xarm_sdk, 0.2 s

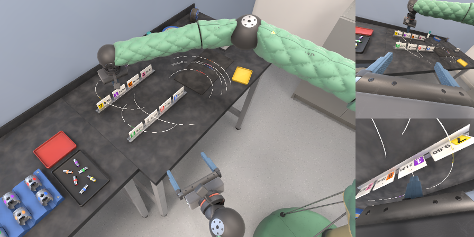R 1062 -486 58, 19 -22 -96, 76 65 0, 0. L 690 -96 156, 56 -80 -21, -81 -59 7, 110. Camera 675 192 826, 9 -56 -82, -99 -14 -1
right.set_servo_cartesian([1062.5, -485.7, 58.3, 180.0, 16.8, 130.7])
right.set_gripper_position(0)
left.set_servo_cartesian([690.3, -96.1, 155.8, 160.7, -76.9, -35.0])
left.set_gripper_position(850)

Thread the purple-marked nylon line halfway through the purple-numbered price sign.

right.set_servo_cartesian([1057.0, -479.9, 55.3, 179.6, 10.7, 130.6])
left.set_servo_cartesian([690.4, -96.1, 155.6, 160.6, -76.9, -34.9])
